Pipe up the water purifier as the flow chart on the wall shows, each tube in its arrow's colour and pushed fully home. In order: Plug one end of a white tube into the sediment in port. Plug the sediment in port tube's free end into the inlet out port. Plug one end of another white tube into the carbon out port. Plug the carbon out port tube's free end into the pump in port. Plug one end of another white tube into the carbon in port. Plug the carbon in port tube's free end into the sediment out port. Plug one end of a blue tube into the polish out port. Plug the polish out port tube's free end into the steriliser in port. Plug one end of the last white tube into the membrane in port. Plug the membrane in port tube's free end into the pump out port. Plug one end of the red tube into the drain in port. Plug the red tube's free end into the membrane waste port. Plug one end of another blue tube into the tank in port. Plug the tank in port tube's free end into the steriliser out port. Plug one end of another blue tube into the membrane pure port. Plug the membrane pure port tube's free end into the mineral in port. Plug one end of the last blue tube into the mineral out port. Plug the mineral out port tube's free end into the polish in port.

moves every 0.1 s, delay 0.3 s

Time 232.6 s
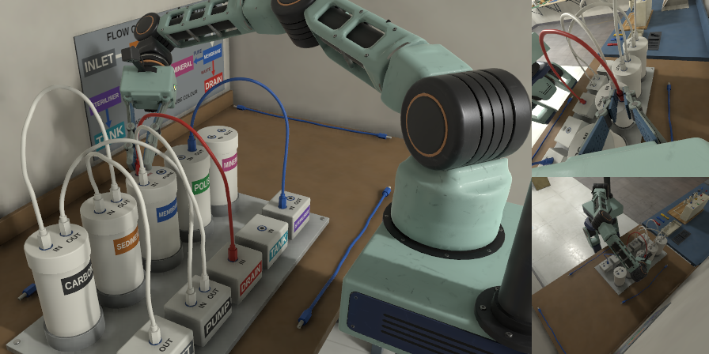C529 R447606461500558418400499499014e518546472

hold
hold
R500500500
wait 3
R500500500500500500512
hold
hold
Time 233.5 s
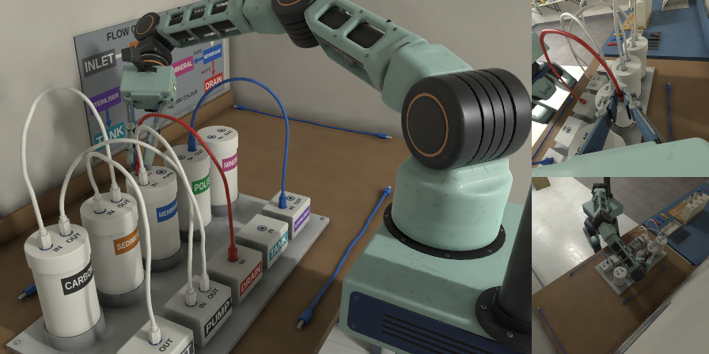C529 R447606461500558419400499499014e518546472

hold
R500498502
R501490508499500500500
R501484513500501499500
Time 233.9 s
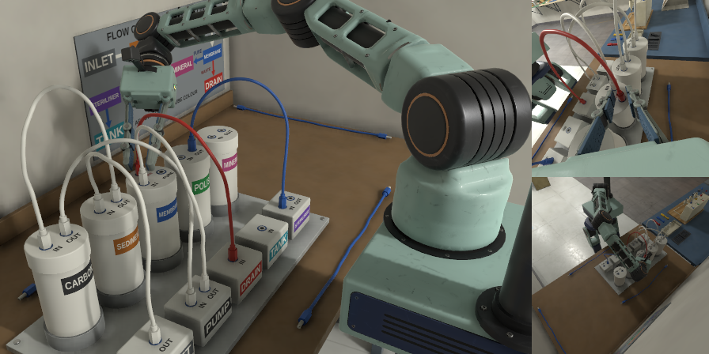C529 R447606461500558419400499499026e518546472

R501486511506503499500
R503489507511506500500
R507490505514512499500
R510491505515518498500
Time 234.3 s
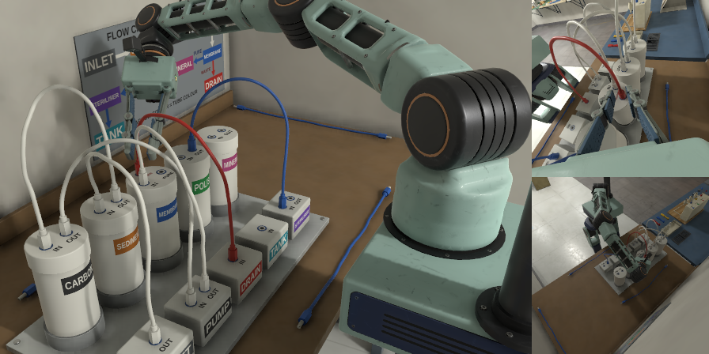C529 R447603464500558418400499500026e517546471

R513490504516523497500
R515490503517525495500
R518491502517527492500
R520492501516527491500
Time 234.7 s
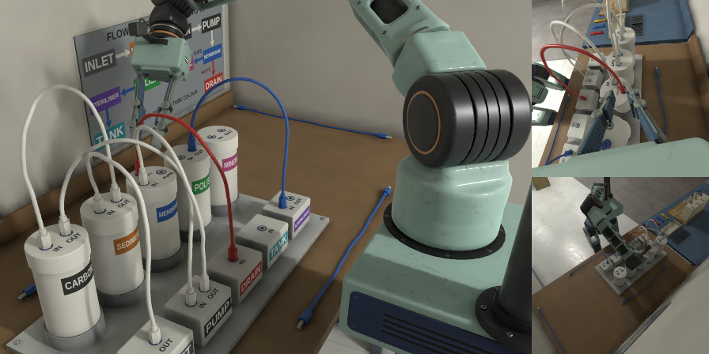C529 R449598466488573432401500517026e531526471

R521493500515528490500
R522495498514528488500
R522497496511527487500
R521498495509526487500
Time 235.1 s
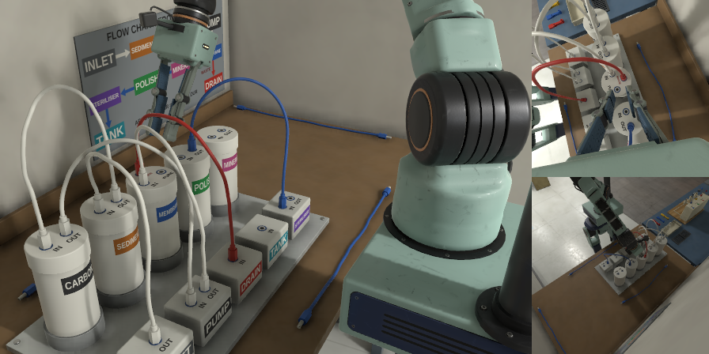C529 R458594467475590464419500559026e546499458

R522500495508526486500
R522501494507526486500
R521503493505526486500
R522504492503526485500
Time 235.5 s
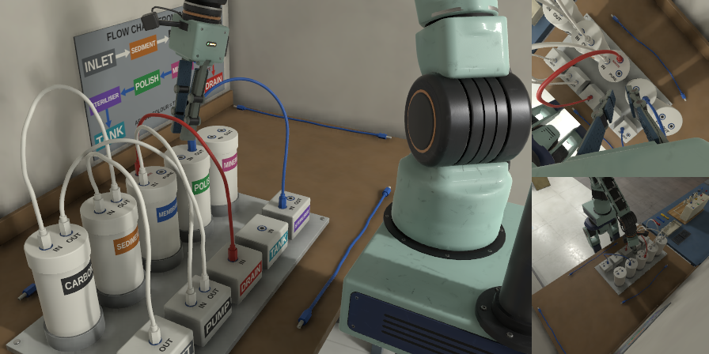C529 R468593466482598489450501586026e546483437

R523507491501526485500
R524509490501528485500
R525511488500529486500
R526513486498530486500
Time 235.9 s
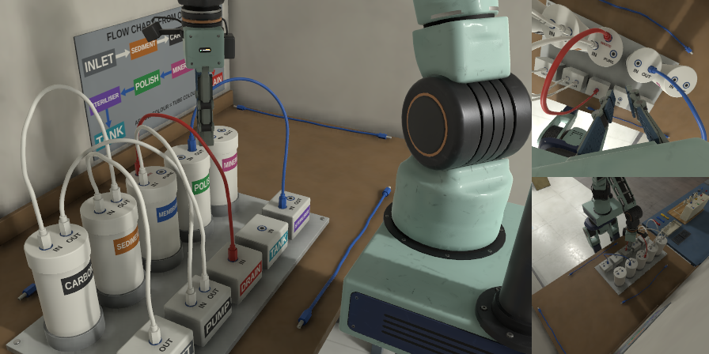C529 R477594463501600499487501599026e541478426

R528516484496531486500e490509513
R528518483494531487500
R528520482493532488500
R527523480493532489500
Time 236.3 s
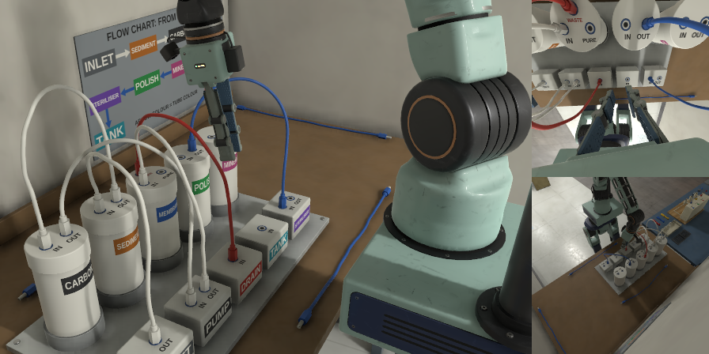C529 R488600457520598493530501595026e536480426

R527526478492532490500
R527528477491532492500
R526529476491532494500
R525531475490532495500
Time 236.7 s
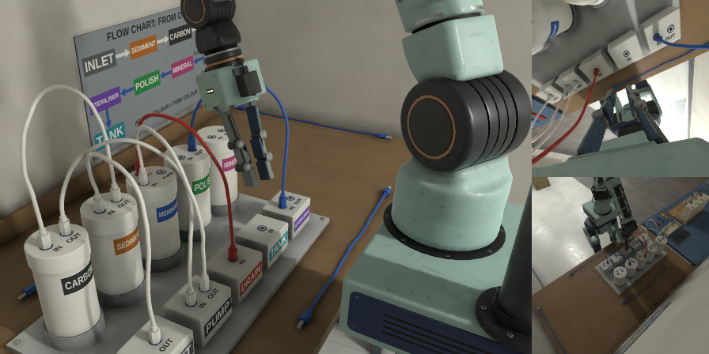C529 R498607450528593474566501575026e533484433

R524534473490532496500
R522534473491531498500
R520535471491532499500
R517535472491531500500e531527538
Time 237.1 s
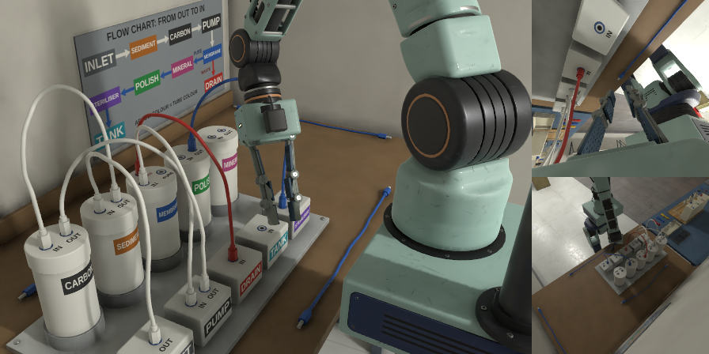C529 R511622438516583447596500529026e534489443

R513531477492528501500
R510526480493525501500
R506518486493521502500
R503513492495517502500
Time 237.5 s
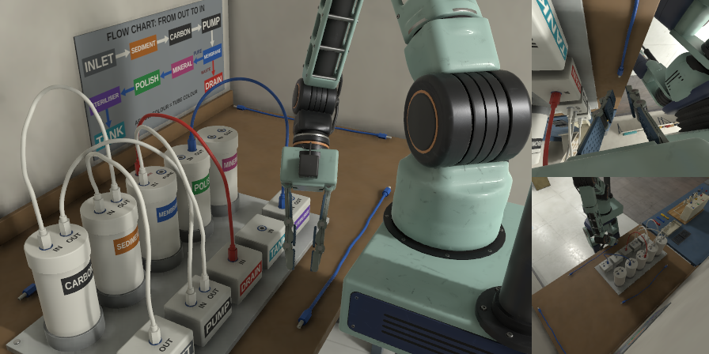C529 R518636428492576435599500488026e543500458

R502514497497510501500
R501515499
R500511500
R500506500501499500500
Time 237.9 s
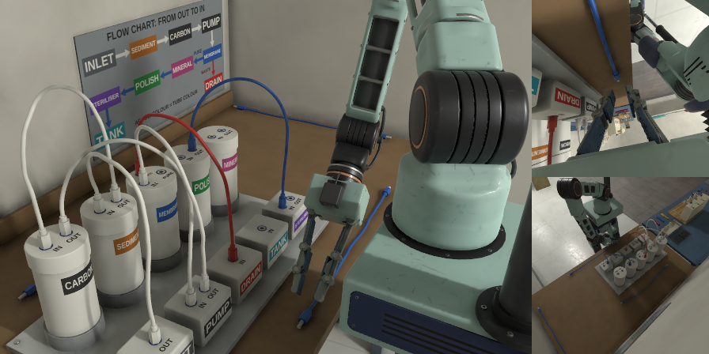C529 R521646421467568434589499454026e559512469

hold
hold
R500501500500500500496
R500506501501500500500
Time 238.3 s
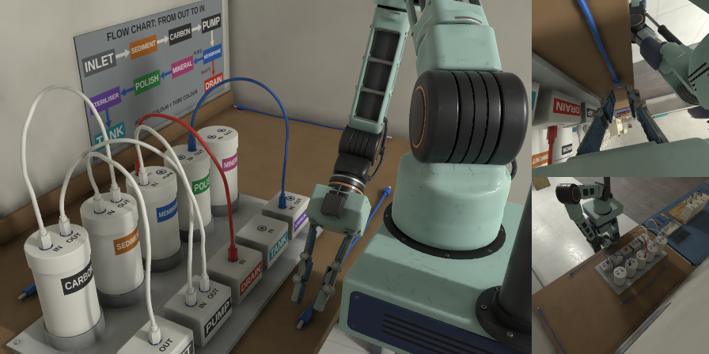C529 R521650421467568434589499454026e561517472

R500512503502500499500
R500512502502500499500
R500509501
R500508500
R500507500
